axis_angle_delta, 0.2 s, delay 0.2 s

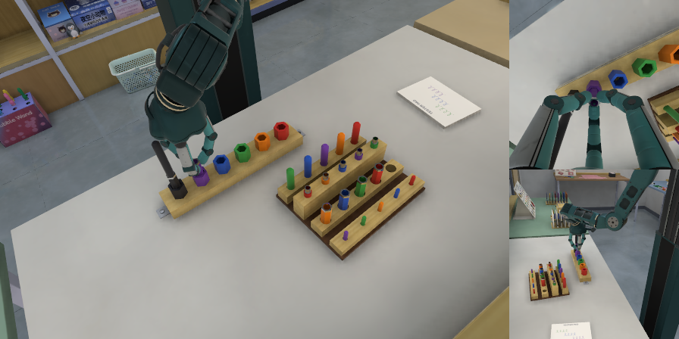R 315 -300 86, -1 0 -100, 87 50 -1, 11, tips 0 -13 152, 12 7 152, -12 7 152. Camera 746 -411 546, -56 31 -77, 59 80 -11

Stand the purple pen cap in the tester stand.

position: 0.0 0.0 0.1; rotation: 0.84 0.48 0.26 0.1; gripper: 1.5; thumb: 0.0 -0.3 0.0; index: 0.1 0.1 0.0; middle: -0.2 0.1 0.0
